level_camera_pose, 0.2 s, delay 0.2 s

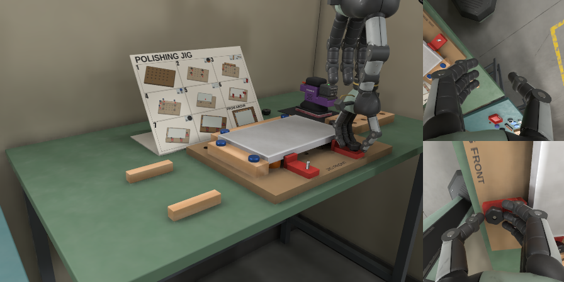R 388 347 895, -1 100 1, -54 -1 84, 33, tips 0 -26 145, 23 23 146, 0 24 147, -23 23 146. L 212 101 520, 0 100 0, -3 0 -100, 54, tips 0 37 145, 23 -35 146, 0 -35 146, -23 -35 146. Base. Camera 405, 0 36 93, 100 0 0
R597587474499600501446499584033t500500500i500500500m500500500r500500500 L553525380500600500497500400054t500500500i500500500m500500500r500500500 B500500500

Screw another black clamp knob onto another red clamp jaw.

R597587474499600501446499584013t500514496i500493498m500491498r500493498 Lt500501500i500499500
